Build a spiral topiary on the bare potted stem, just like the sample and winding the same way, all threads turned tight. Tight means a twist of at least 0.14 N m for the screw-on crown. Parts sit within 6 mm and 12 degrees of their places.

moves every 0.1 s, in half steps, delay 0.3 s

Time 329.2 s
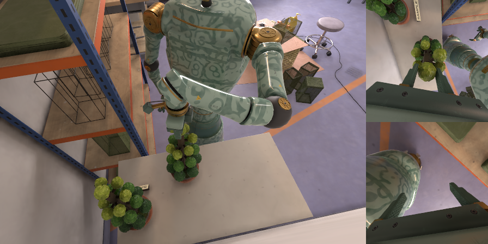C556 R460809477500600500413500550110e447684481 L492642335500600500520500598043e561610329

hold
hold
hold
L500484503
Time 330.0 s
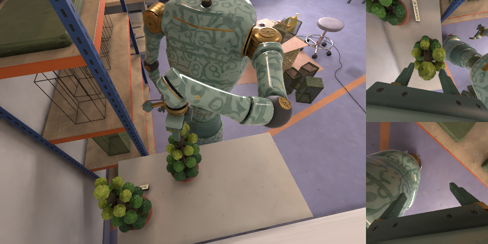C556 R460809477500600500413500550110e446684481 L492638335500600500522500598062e561606329

L467474575
L468494590
L472504594
L475508592
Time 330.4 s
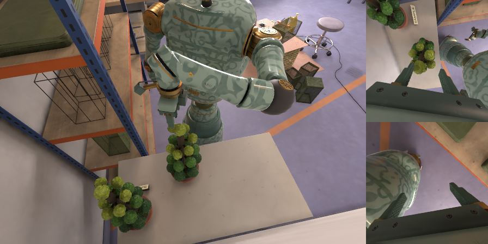C556 R460809477500600500413500550110e446684481 L486628345500600500521500598062e555595331

L476506586
L477506575
L481504558
L487502537
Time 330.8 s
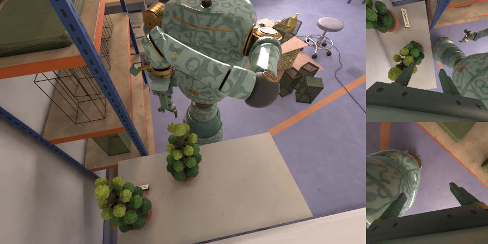C556 R460809477500600500413500550110e446684481 L481630365500600500521500598062e545592335

hold
L500500503
hold
hold
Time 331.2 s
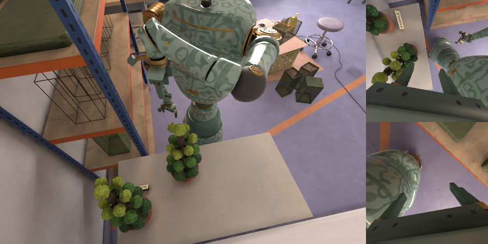C556 R460809477500600500413500550110e446684481 L478630374500600500521500598062e539591338

hold
hold
hold
hold
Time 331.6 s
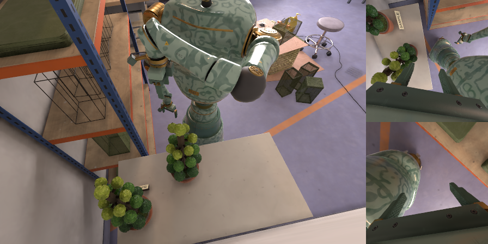C556 R460809477500600500413500550110e446684481 L478631374500600500521500598062e539591338

hold
hold
hold
hold
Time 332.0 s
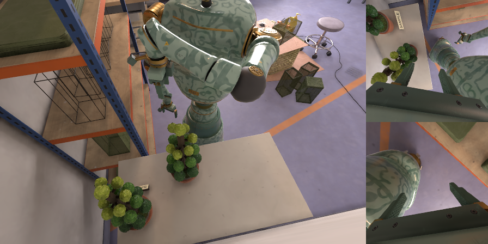C556 R460809477500600500413500550110e446684481 L478631374500600500521500598062e540591338

done
